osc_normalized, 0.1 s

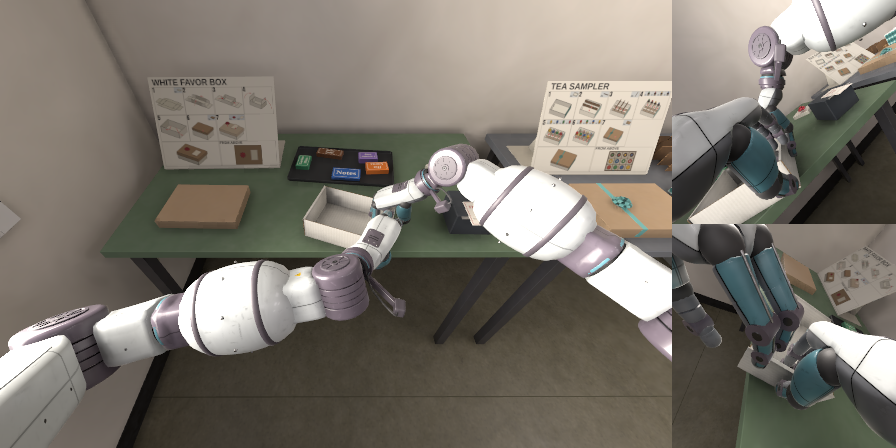R 733 -145 814, -1 -4 -100, 38 93 -4, 0, tips 23 49 151, 31 69 153, 6 70 152. L 638 -121 860, 48 -23 -85, -76 37 -53, 56, tips 21 -20 153, 30 -96 155, 6 -97 154. Base. Head 0 47. Camera 217 0 1384, 68 0 -73, 0 -100 0

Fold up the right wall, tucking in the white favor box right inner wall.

[0.000, 0.000, 0.000, 0.000, 0.000, 0.000, 1.00, 0.000, 0.000, 0.000, 0.000, 0.000, 0.000, 0.000, 0.000, 0.000, -0.008, 0.003, -0.028, 0.004, -0.003, -0.010, 0.05, 0.000, 0.000, 0.000, 0.000, 0.000, 0.000, 0.000, 0.000, 0.000, 0.000, 0.000, 0.000, 0.000, 0.000]
